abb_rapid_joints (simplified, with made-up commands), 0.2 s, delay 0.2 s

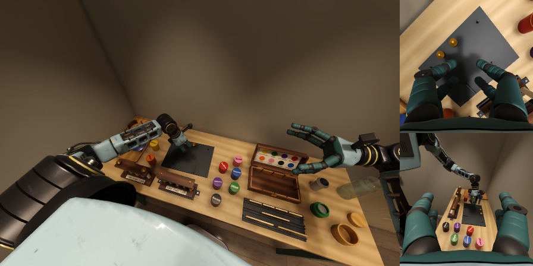R joints 33 38 -23 89 128 -89 8, 446 -112 410, -26 96 -12, 95 28 15, 112, tips 19 -66 131, 19 66 131, -19 66 131, -19 -66 131. L joints 6 52 -23 103 53 -68 83, 459 307 118, 26 -17 -95, -50 -86 2, 33, tips 19 25 131, 19 -24 131, -19 -24 131, -19 24 131. Torso joints 913. Base. Camera 120 36 748, 56 30 -78, 47 -88 0
T_ROB_R: MoveAbsJ [32.8,38.1,-22.8,89.2,128.4,-89.2,8.5], v10, fine, tool0;
T_ROB_R: g_MoveTo 111.7;
T_ROB_R: Set_thumb [18.6,-65.8,131.2];
T_ROB_R: Set_index [18.6,65.7,131.2];
T_ROB_R: Set_middle [-18.6,65.7,131.2];
T_ROB_R: Set_ring [-18.6,-65.7,131.2];
T_ROB_L: MoveAbsJ [5.9,52.3,-22.9,102.6,53.2,-67.8,83.2], v10, fine, tool0;
T_ROB_L: g_MoveTo 32.7;
T_ROB_L: Set_thumb [18.6,24.6,131.3];
T_ROB_L: Set_index [18.6,-24.2,130.9];
T_ROB_L: Set_middle [-18.6,-23.9,131.1];
T_ROB_L: Set_ring [-18.6,24.2,130.8];
Set_torso [912.9];
Set_base [0.0,0.0,0.0];

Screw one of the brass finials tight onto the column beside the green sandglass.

T_ROB_R: MoveAbsJ [32.7,38.2,-22.7,89.5,128.5,-89.2,8.5], v10, fine, tool0;
T_ROB_L: MoveAbsJ [28.4,36.2,-30.9,67.7,44.2,-80.7,90.3], v800, fine, tool0;
T_ROB_L: g_MoveTo 33.5;
T_ROB_L: Set_thumb [18.6,24.9,131.2];
T_ROB_L: Set_index [18.6,-24.7,131.1];
T_ROB_L: Set_middle [-18.6,-24.7,131.4];
T_ROB_L: Set_ring [-18.6,25.1,131.0];
Set_base [-0.1,0.1,0.0];
